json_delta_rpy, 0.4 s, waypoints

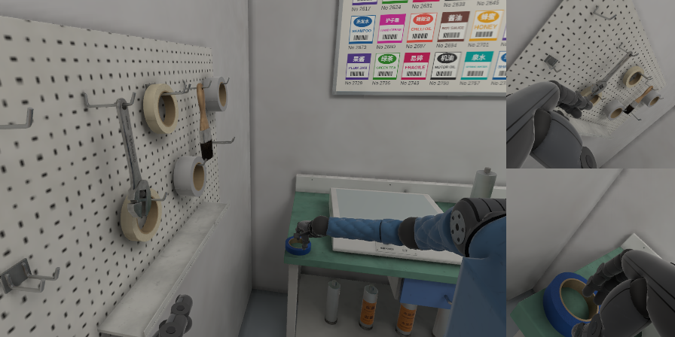R 377 -788 66, 9 -24 -97, 35 -90 25, 35, tips 17 21 124, 26 73 125, 6 72 125, -13 40 67. L 389 101 542, -18 -98 -13, -98 18 -3, 96, tips 17 13 122, 29 -106 123, 6 -107 125, -18 -107 121. Camera 334 275 762, 22 -92 -33, -97 -23 -1

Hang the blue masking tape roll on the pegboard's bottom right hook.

{"right": {"position": {"x": 4.6, "y": -7.4, "z": -42.8}, "rotation": {"roll": -0.5, "pitch": -0.2, "yaw": -0.1}, "grip": 0.36, "thumb": {"thumb_x": 0.1, "thumb_y": -0.2, "thumb_z": 0.0}, "index": {"index_x": -0.2, "index_y": 0.0, "index_z": 0.0}, "middle": {"middle_x": 0.0, "middle_y": -0.2, "middle_z": 0.3}, "ring": {"ring_x": 0.0, "ring_y": 0.0, "ring_z": 0.1}}, "left": {"position": {"x": 0.1, "y": 0.0, "z": -0.1}, "rotation": {"roll": -0.1, "pitch": -0.1, "yaw": 0.0}}}
